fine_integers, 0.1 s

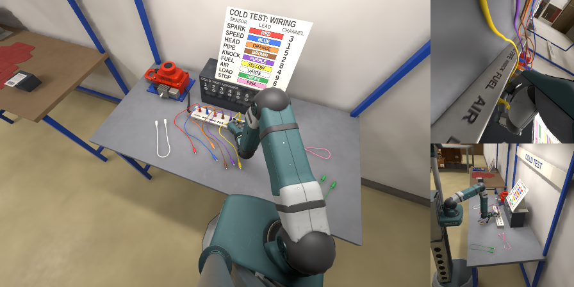R 584 271 58, 95 -13 -27, 14 99 1, 1, tips 14 35 106, 18 57 109, 6 46 63. Base. Head 21 61. Camera -1 195 840, 45 17 -88, 35 -94 0
58408,27118,5826,1300,18409,-894,145,1352,3476,10617,1848,5682,10945,622,4560,6284,0,0,0,3612,10724

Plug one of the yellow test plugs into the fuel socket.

58443,27041,5707,1245,18460,-930,0,1552,3876,10517,1948,5282,10745,623,4558,6295,-2,0,5,3605,10722
